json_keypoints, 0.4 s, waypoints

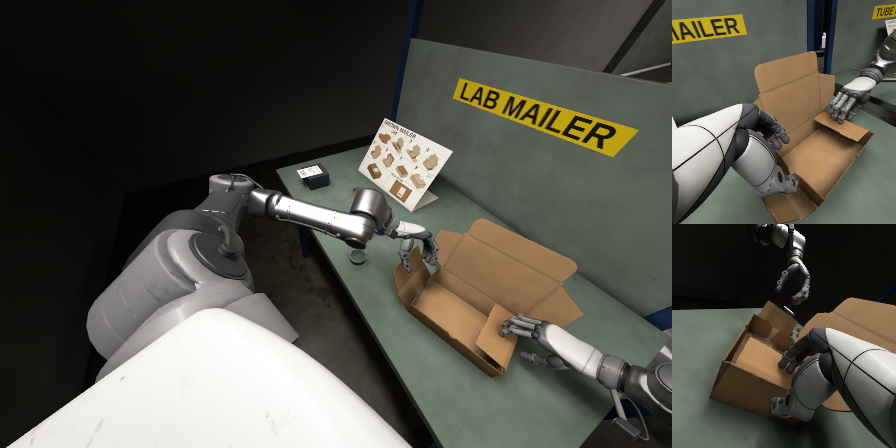R 563 -157 934, 7 36 -93, 19 91 36, 47, tips 13 19 134, 25 83 135, 6 83 135, -11 83 131. L 533 131 1039, -12 -46 -88, -91 40 -9, 50, tips 13 -18 134, 25 -84 135, 6 -84 136, -11 -85 131. Base. Camera 114 56 1566, 51 48 -72, 69 -73 0
{"right": {"points": [554.6, -199.3, 1045.6, 557.1, -187.3, 921.6, 569.8, -125.8, 946.1], "thumb": [13.5, 19.4, 134.0], "index": [24.6, 82.6, 135.2], "middle": [6.3, 83.4, 135.3], "ring": [-11.3, 83.0, 131.4]}, "left": {"points": [547.9, 186.1, 1144.2, 501.8, 144.9, 1035.6, 565.1, 116.7, 1041.7], "thumb": [13.3, -18.0, 133.8], "index": [25.2, -84.0, 135.2], "middle": [6.3, -83.6, 135.5], "ring": [-11.1, -84.6, 131.3]}, "base": [0.0, 0.0, 0.000]}

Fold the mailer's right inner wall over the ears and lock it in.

{"right": {"points": [554.7, -199.8, 1044.1, 557.0, -187.8, 920.2, 569.7, -126.9, 944.3], "thumb": [13.0, 19.7, 134.0], "index": [24.6, 83.0, 135.5], "middle": [7.4, 80.3, 135.2], "ring": [-11.4, 83.2, 131.4]}, "left": {"points": [459.4, 51.7, 1124.4, 455.8, 45.3, 999.7, 506.7, 2.7, 1019.7], "thumb": [13.0, -17.9, 133.8], "index": [25.3, -84.5, 135.6], "middle": [6.3, -83.8, 135.6], "ring": [-11.1, -84.5, 131.3]}}
